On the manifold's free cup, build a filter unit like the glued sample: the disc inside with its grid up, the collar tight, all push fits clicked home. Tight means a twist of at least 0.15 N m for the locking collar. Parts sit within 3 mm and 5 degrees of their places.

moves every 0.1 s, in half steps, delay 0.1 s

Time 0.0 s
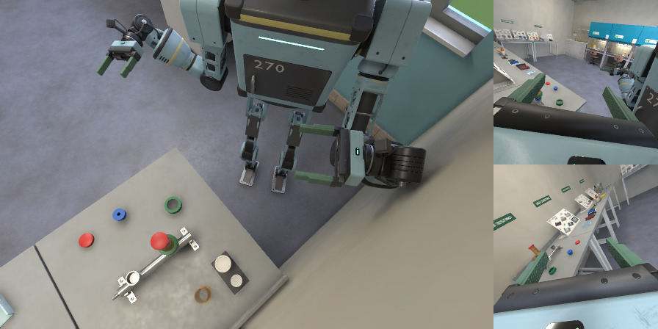C566 R385680409464507407412532536110e467716442 L525631314402507518519509598110e581694342

hold
B500500502
B498499508
B496497517
B494496527
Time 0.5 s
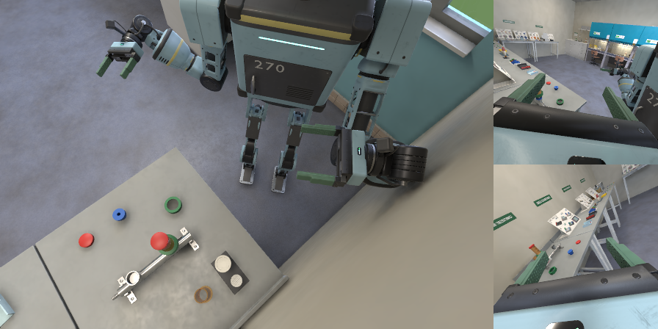C566 R385680406466508406412532534110e466716441 L527631315402506516517509598110e583694344

B493495535
B492494543
B490493550
B488492557
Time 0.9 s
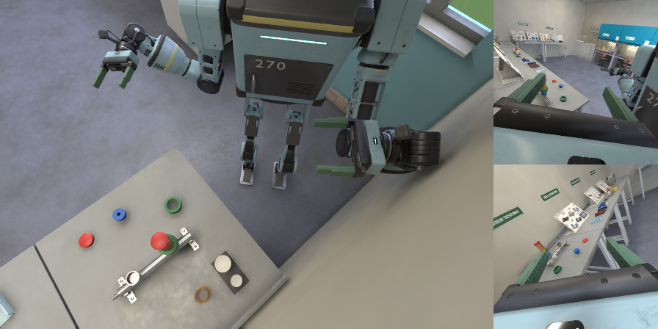C566 R386680392478508403408532523110e463716437 L539631319400506504504509600110e590694354

B487491562
B487490568
B486489573
B485488577
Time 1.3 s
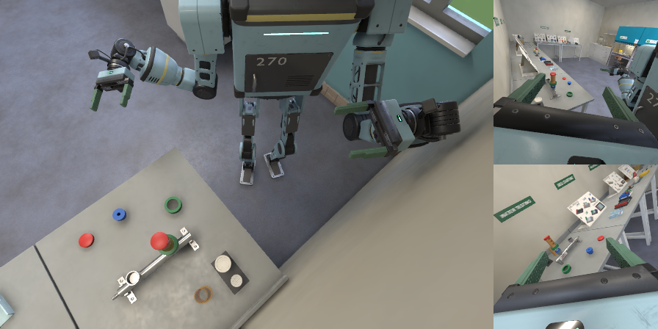C566 R391680369498507400405532504110e457716428 L556631328402506484484509598110e599694373

B484488580
B484488582
B483488583
B483488583
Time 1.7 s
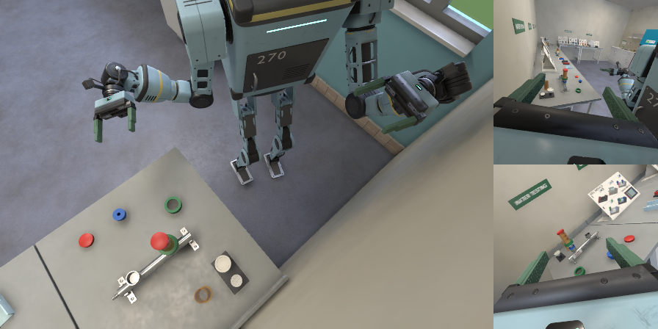C566 R404680344523507403407532481110e454716417 L573631344408506460461509592110e604694398

B484488582
B485488580
B485488578
B485489574
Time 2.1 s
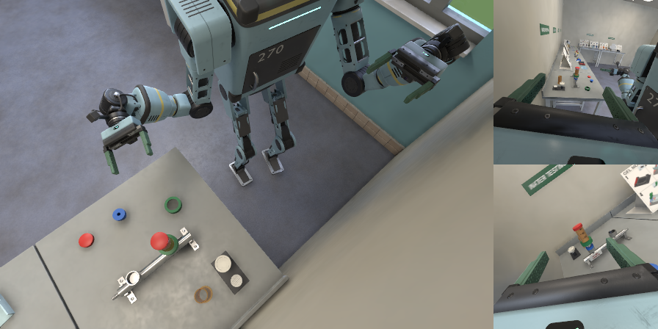C566 R420680324543507410413532462110e453716408 L585631361419506442442509581110e604694417

B486490570
B487490565
B488491559
B489493552
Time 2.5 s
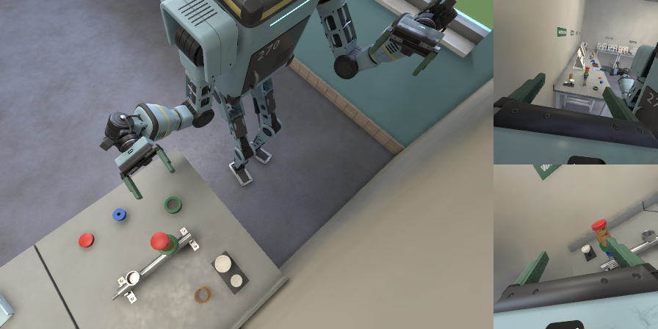C566 R440680308562507422424532443110e454716396 L593631381434506425425509566110e598694443

B491494544
B493495537
B494496529
B496497520
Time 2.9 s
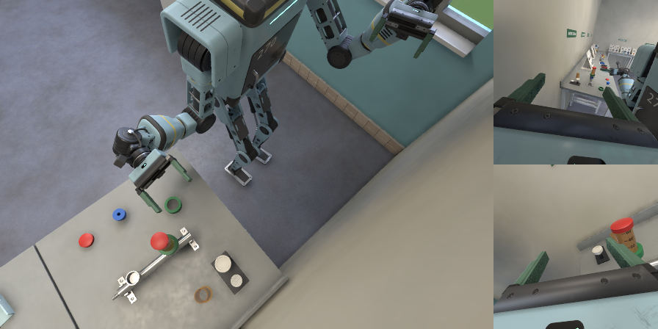C566 R451680302570507429431532435110e455716391 L596631391443506418419509558110e594694452

B498498511
hold
hold
hold
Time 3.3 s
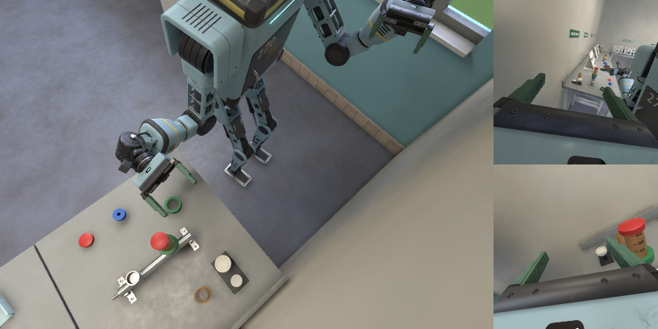C566 R454680300572507431433532433110e456716389 L596631393445507417417509555110e592694455

hold
R487510501503504506500
R473520503505510512500
R453530508508516517500
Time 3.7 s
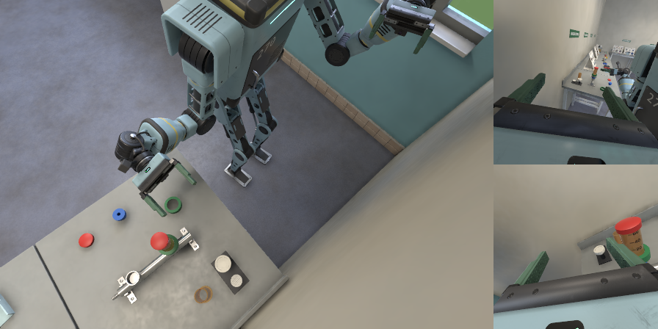C566 R451682301569512429429530436110e455716391 L596631393445507417417509556110e592694455

R437538512510520520494
R426542514512522522500
R420540514513524523485e478494526
R416538512515524522500e475492520
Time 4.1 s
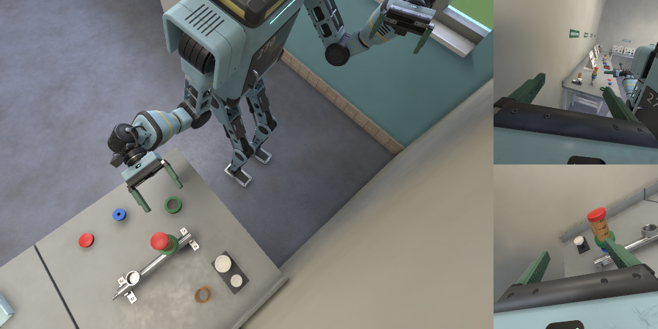C566 R436691304554528421416523451090e450714397 L596631393445507417417509556110e593694455

R415536513516524520485e472490520
R413536515519524521500e472490520
R413536518519526521489e474490519
R414538516519526518500e477490516
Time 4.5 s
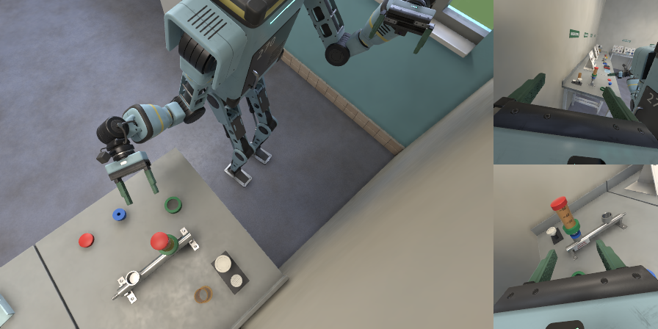C566 R418699307534545418406514469064e444712401 L596631393445507417417509555110e592694455

R414542516521526516500e477490513
R417544514521526514500e478490509
R420550514521526514500e483492505
R427554510521524514500
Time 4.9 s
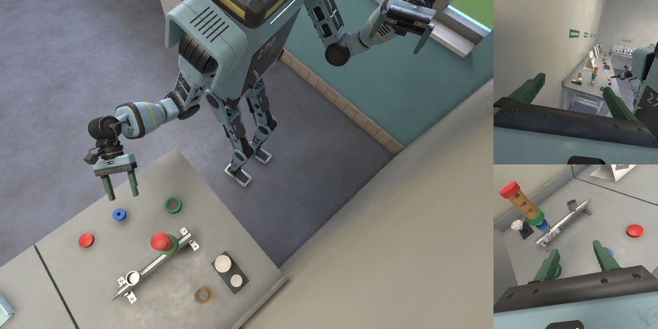C566 R402707310515559420401508487064e440710403 L596631393445507417417509555110e593694455

R439554505521522511500
R457546501515518508500
R473534497510514505500
R487522495507508502500
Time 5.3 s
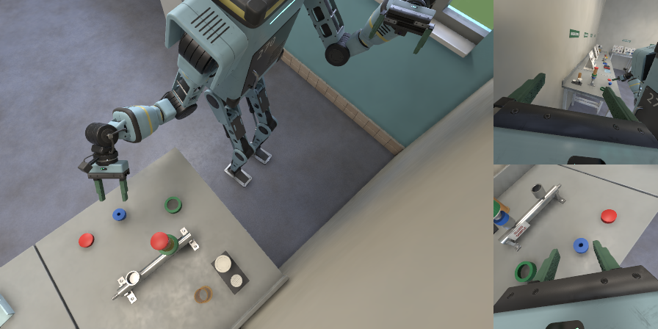C566 R390718311499569428400501502064e438710403 L596631393445507417417509555110e592694455

R496512496504506502500
hold
R501502499
hold
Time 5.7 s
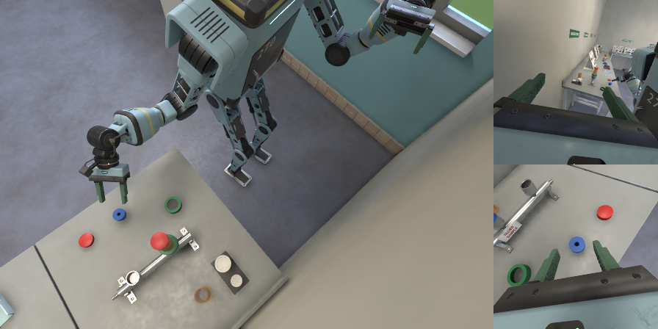C566 R389720310496571430400500506064e438710402 L596631393445507417417509555110e592694455

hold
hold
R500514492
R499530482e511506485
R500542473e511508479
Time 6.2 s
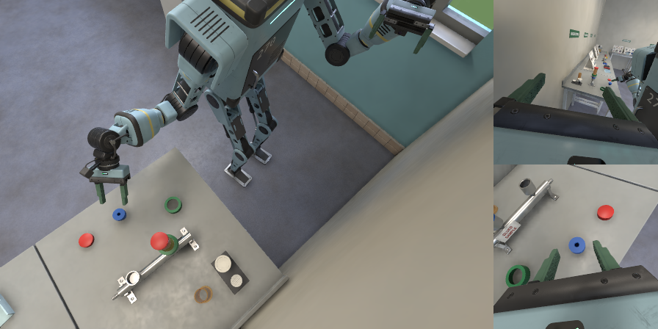C566 R389723308496571430400500506064e439710401 L596631393445507417417509555110e592694455

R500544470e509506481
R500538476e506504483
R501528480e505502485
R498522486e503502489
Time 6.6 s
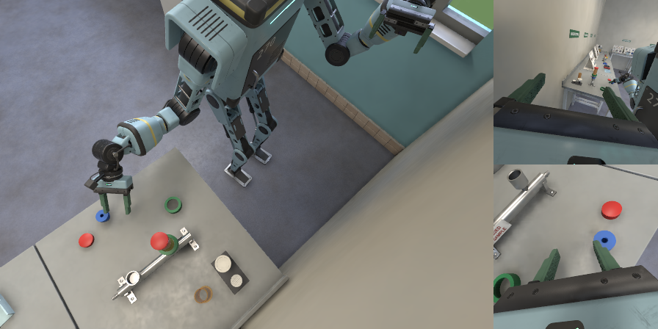C566 R389731303496571430400500506064e441711397 L596631393445507417417509555110e592694455

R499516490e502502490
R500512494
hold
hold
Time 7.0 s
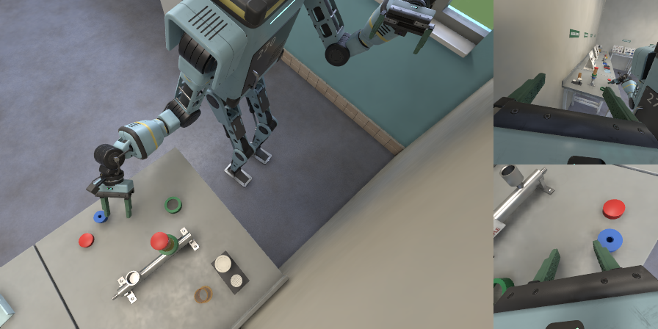C566 R389734301496571430400500506064e441712396 L596631393445507417417509555110e593694455

hold
R497482506500502500500
R494464511500504500500
R479450522500512500500
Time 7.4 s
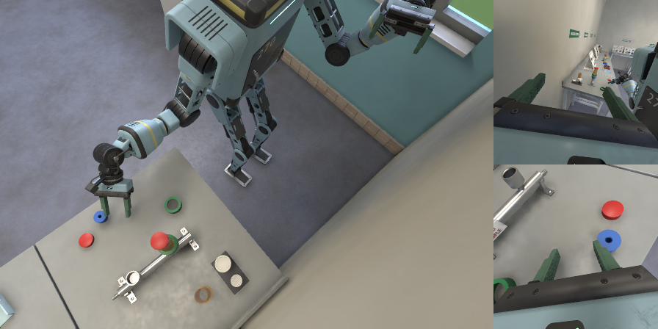C566 R388730303495571430400500507064e440711396 L596631393445507417417509555110e593694455

R463446531500520500500
R453448532499524501500e490496501
R451460526499522501500e492496494
R461484511500518500500
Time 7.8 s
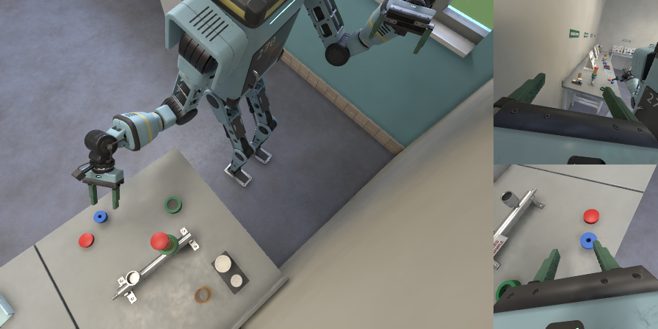C566 R379719309484570431403500523064e438710397 L596631393445507417417509555110e592694455

R473506497500512500500
R486514491500508500500
R495510494
R497504497500502500500
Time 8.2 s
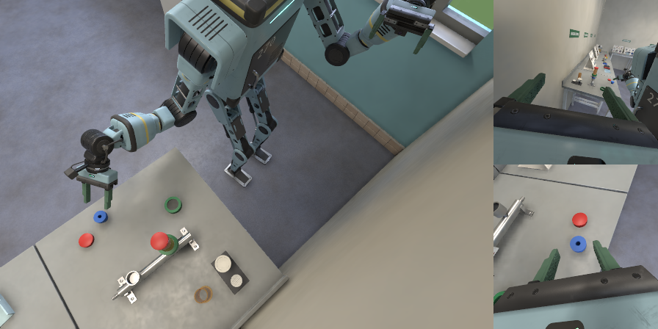C566 R376721308480571432404500529064e438710395 L596631393445507417417509555110e592694455

hold
hold
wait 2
R498514491
R494528481
